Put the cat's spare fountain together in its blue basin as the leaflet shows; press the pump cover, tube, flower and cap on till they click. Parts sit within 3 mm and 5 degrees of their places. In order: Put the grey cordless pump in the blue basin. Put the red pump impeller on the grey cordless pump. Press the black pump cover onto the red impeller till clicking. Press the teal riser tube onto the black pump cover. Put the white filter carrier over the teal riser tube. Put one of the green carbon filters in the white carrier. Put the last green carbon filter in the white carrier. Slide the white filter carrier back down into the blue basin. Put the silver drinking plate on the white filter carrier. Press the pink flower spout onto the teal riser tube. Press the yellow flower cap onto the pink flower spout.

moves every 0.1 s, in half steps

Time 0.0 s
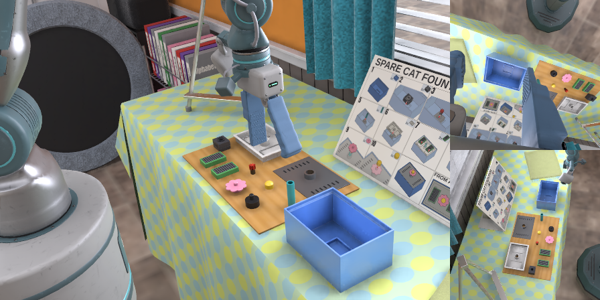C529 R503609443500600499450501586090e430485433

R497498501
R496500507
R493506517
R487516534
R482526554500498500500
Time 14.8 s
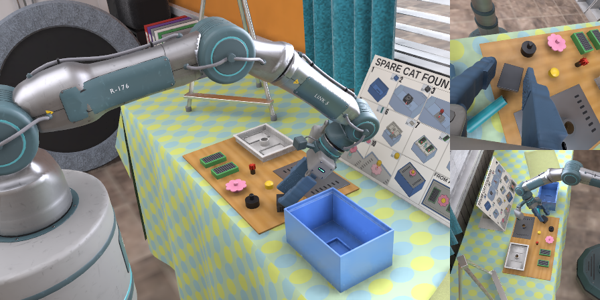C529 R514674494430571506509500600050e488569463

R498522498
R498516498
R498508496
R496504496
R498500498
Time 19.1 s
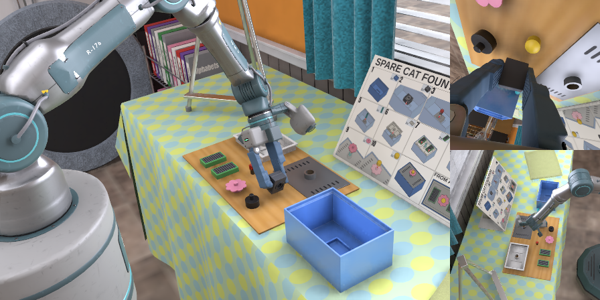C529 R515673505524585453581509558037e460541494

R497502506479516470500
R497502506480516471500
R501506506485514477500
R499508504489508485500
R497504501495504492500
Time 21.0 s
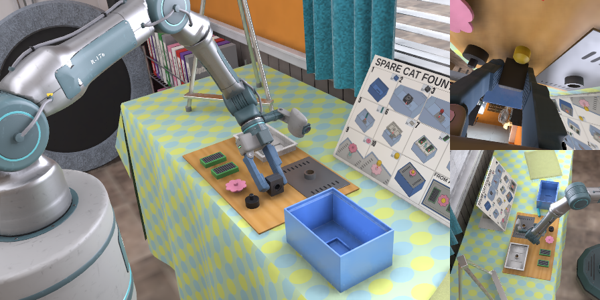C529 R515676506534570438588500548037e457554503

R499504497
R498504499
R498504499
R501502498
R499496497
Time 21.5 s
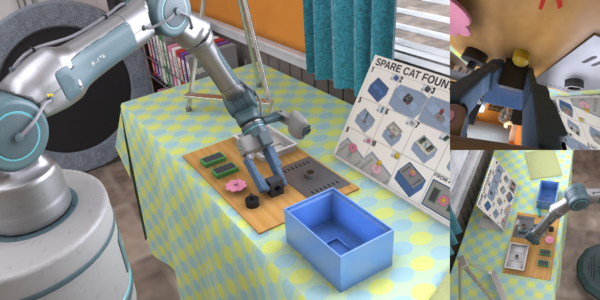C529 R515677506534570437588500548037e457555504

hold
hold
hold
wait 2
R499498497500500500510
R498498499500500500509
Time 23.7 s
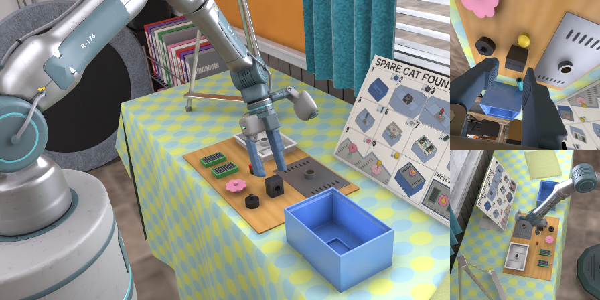C529 R515666508520591463588500547046e458534491

R497492501535500519500
R499492502536500517504
R499490502534500516500
R499490502533500518500
R497490501533500518500
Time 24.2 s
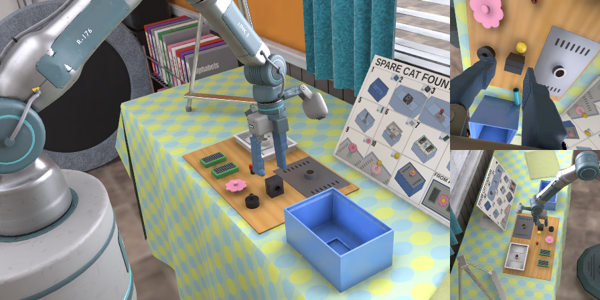C529 R515664508504600492588500548050e463526479

R500492500533502518500
R500492500533502518500
R500492500534500518500
R499492497535500519500
R499494497535500519500
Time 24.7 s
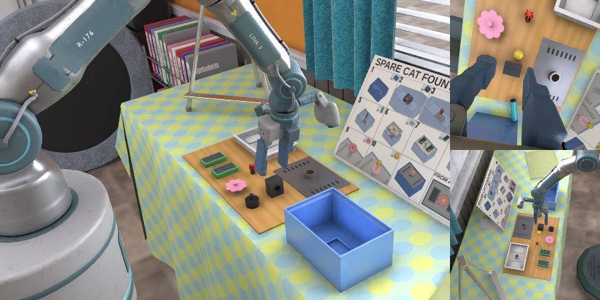C529 R515663508488597522588500547050e469525468

R499494497534500518500
R500496500534500518500
R500498500535500519500
R500498500535500519500
R498498499534500518500
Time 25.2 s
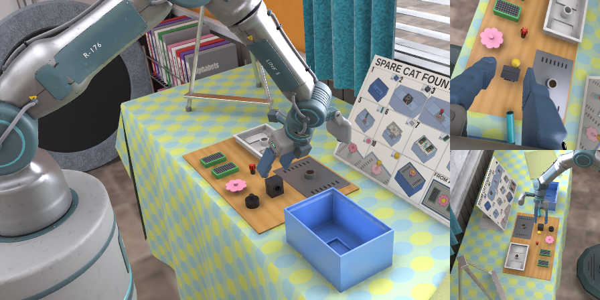C529 R515663508473583549588500547050e478531458

R498500499530500516500
R497504501527500514500
R499504502519500508500
hold
hold
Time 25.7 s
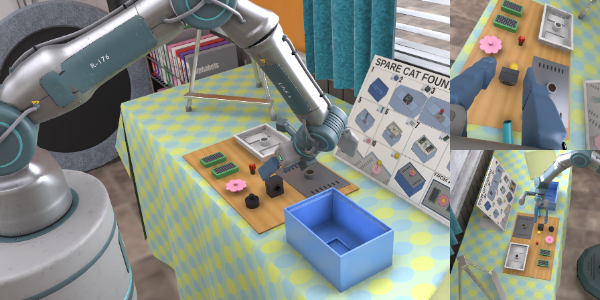C529 R515664508467571562588500547050e483540453

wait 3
R497498501
R496498503
hold
R495498502
hold
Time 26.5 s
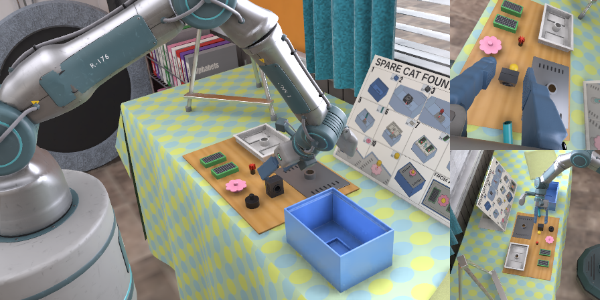C529 R515664509467571562588500547050e483539454

R497498501
R498498499502500501500
R494504499
R490512497
R490524497499500502500
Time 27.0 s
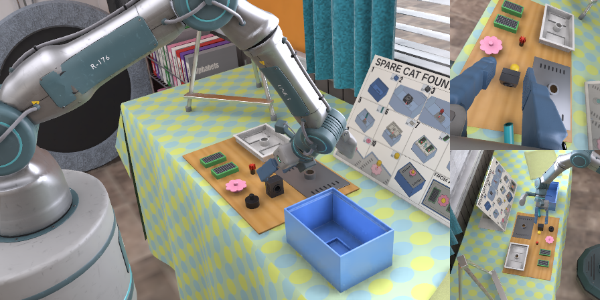C529 R514665509467571562588500547050e484541453

R495536497
R498540499
R497536501
R497526501
R496520500
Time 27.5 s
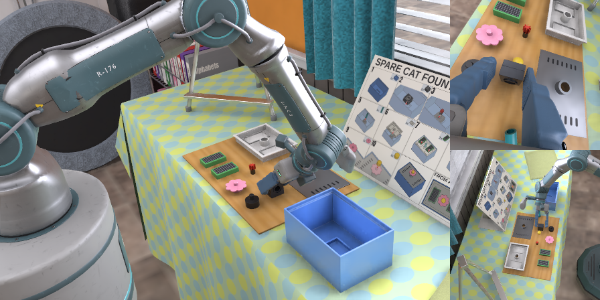C529 R514675508466571562588501547050e487548454

R496512498
R495506497
hold
hold
R497498501
R497498501500500500460
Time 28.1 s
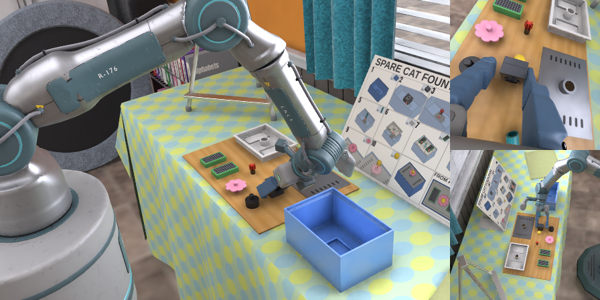C529 R513677508466571562588501547050e487550454

R497498501500500500460
R498498499500500500460
R498498499501500498460
R497498501501500498490
R497498501498500499490
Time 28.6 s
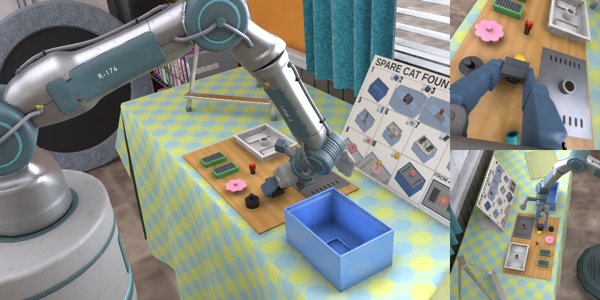C529 R513677508467571562588500547037e487550454

R497498501498500499490
R497498501500500500500
hold
R498498499
hold
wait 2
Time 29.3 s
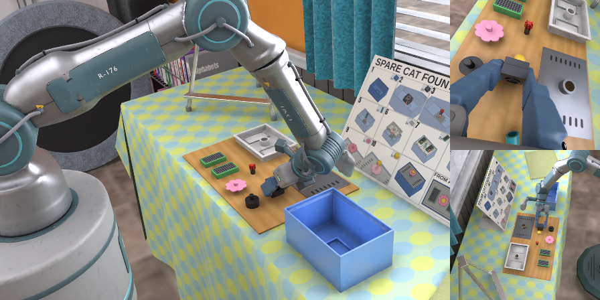C529 R513677508466571562588500547037e487550454

R497486501
R497478501496500498500
R498478499486500493500
R499486497475500487500
R501490494468500483500
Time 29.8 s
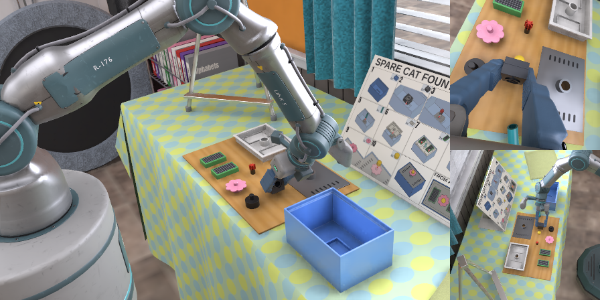C529 R514674508470578556588500547037e484543456

R501492494466500482500
R503492490466500482500
R503494490466498482500
R504494488466498482500
R505496487466500482500
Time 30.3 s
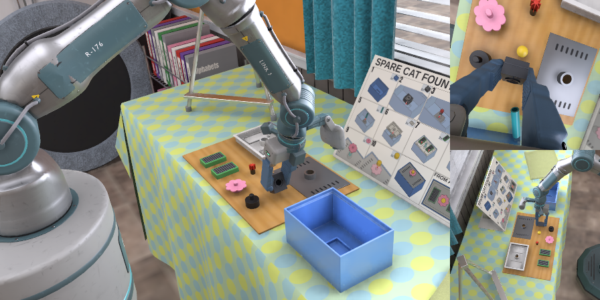C529 R515672505485595527588500547037e476533464

R505498487466500482500
R505500487466500482500
R505500487466500482500
R506500485465500481500
R506502485465500481500
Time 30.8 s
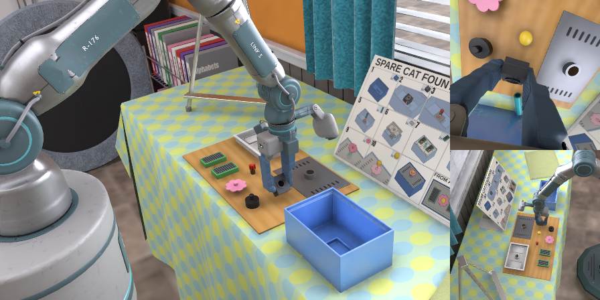C529 R517673502500600501588500547037e470530473

R505504487466500482500
R505504487466500482500
R506502485465500481500
R506502485465500481500
R503502486465500481500
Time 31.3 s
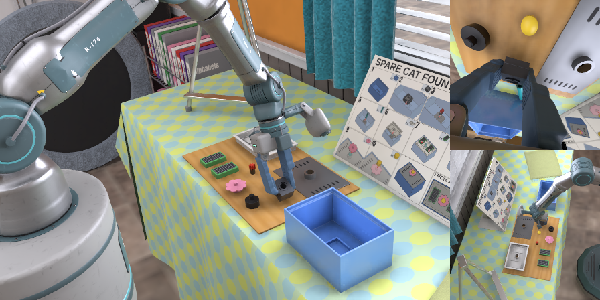C529 R519674499517594469588499548037e465534484

R505502487465500481500
R505504487465500481500
R505504487466500482500
R502502488466500482500
R501502489472500485500
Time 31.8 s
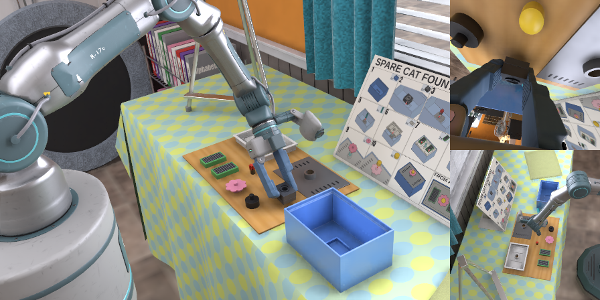C529 R521675496531577444588499548037e462545494

R502506492479500489500
R501504494489500494500
hold
hold
R498496499500500500500
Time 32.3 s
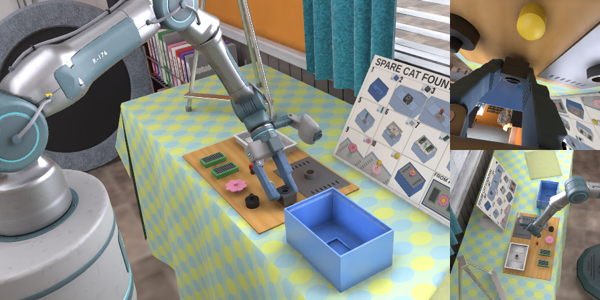C529 R521676496534571439588499548037e462551498

hold
R499498497
R499500497
R499502497497502501500
R499504497
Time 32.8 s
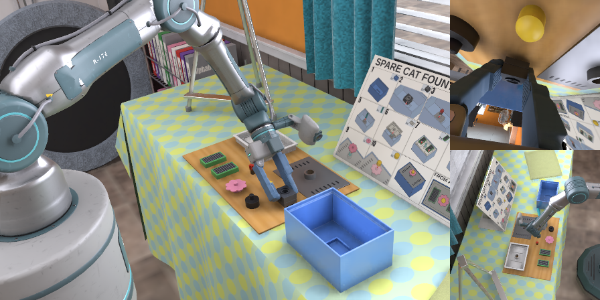C529 R521677496533571437588500547037e462552498

R499506497
R497506496
R499504497
R499498497
hold
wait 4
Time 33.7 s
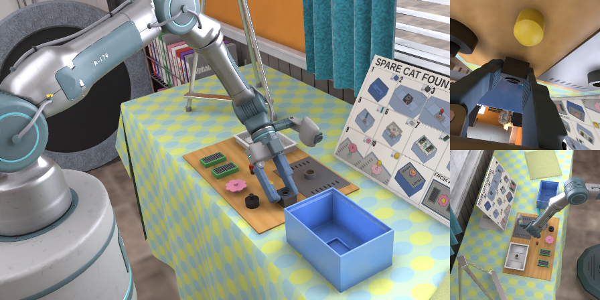C529 R521678496533571437588500547037e462553498

R498498499500500500510
R498498499500500500509
hold
R499498497
hold
R501494498
R503490499
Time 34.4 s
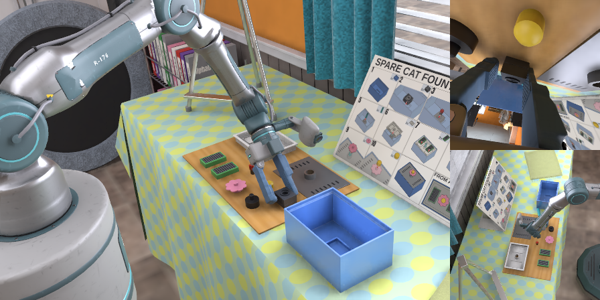C529 R521678496533571437588500547046e462553498

R501474498
R499460497502500501500
R497458496503498502500
R496468495506494506500
R493480496512486511500
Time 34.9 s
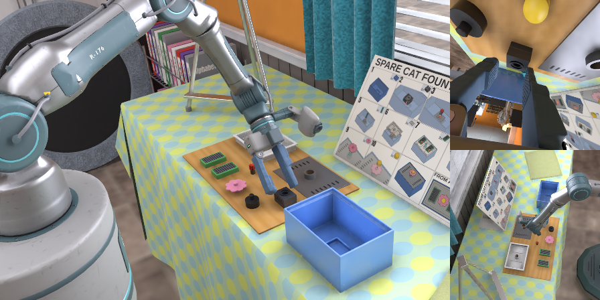C529 R521671496533572439588500548046e461545496

R491486495517480518500
R490490493520476521500
R489492494520476523500
R490494494522476524500
R490496496522476524500
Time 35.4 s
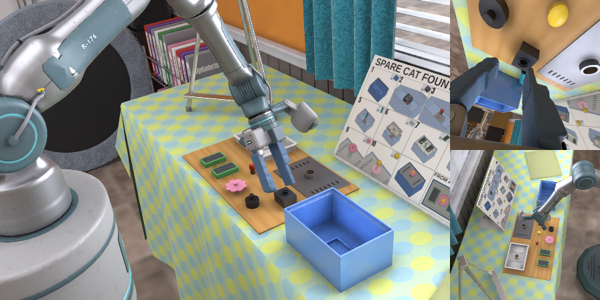C529 R519668495529587460574506567046e461532487

R489496494520478522500
R488498495521478522500
R488500494523476523500
R488500494522476524500
R486500493520476523500
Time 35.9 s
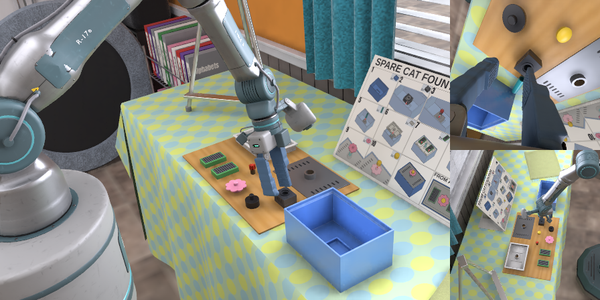C529 R516669494518596480558506581046e464525477

R484502493521476522500
R483502491522476522500
R484504491520474521500
R488502495513460514500
R495500498505444507500
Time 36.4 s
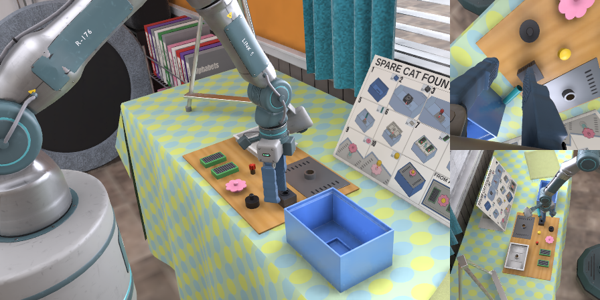C529 R512670492501600500533500595046e468524469

R498496501501428502500
R498498500500414500500
R498498500500402500500
R498498498500394500500
R498498499500390500500
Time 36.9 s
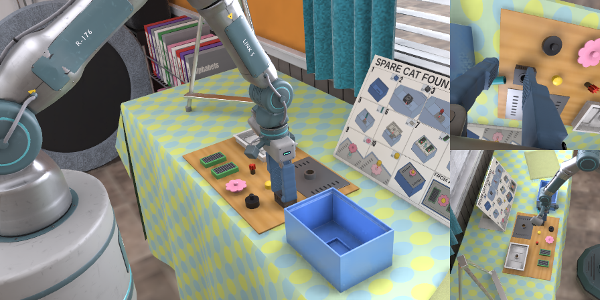C529 R512670492500600500454500589046e468524468

R498498499500390500500
R498498499500392500500
R499496498500392500500
R497496499500396500500
R497498499500404500500
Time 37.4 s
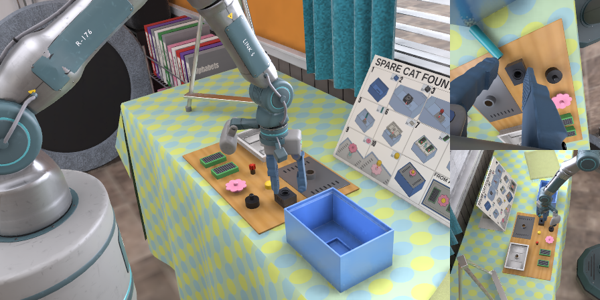C529 R512670492500600500401500511046e468524468

R498498498500418500500
R498498500500434500500
R498498500500452500500
R498498499500466500500
R498498499500482500500
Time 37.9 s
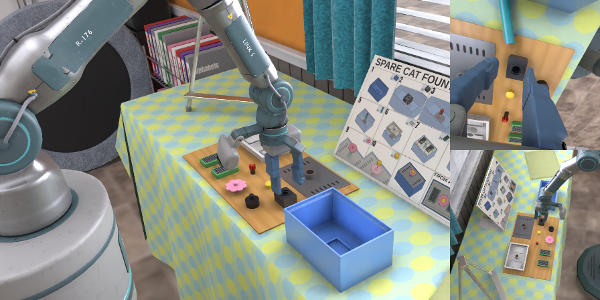C529 R512670492500600500410500456046e468524468

hold
hold
R494504499
R492510498501498498500
R492514498
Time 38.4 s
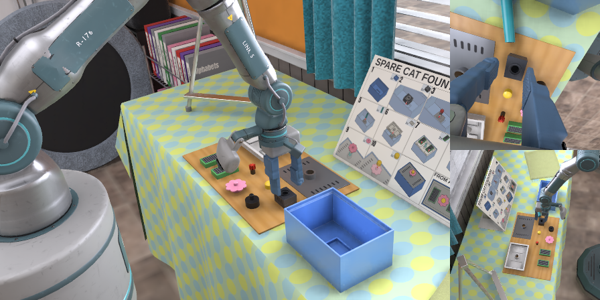C529 R511671492500600500412500453046e468524469

R496516498
R498518499
R498520499
R498520499
R498516499
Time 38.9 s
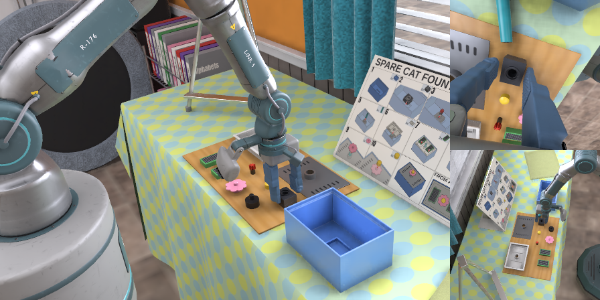C529 R511677492500600500412500453046e471528470

R500510500
R500506500
R500504500
hold
R500498500
